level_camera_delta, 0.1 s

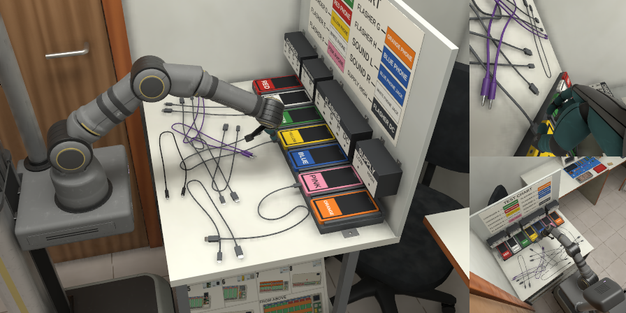R 97 905 1157, 30 94 15, -25 -7 96, 9, tips 15 24 90, 15 55 92, 6 36 60. Base. Camera 1760, -1 65 76, 100 1 0

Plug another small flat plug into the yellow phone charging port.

R499490500500500500501t500500500i500500500m500501503 B500500500
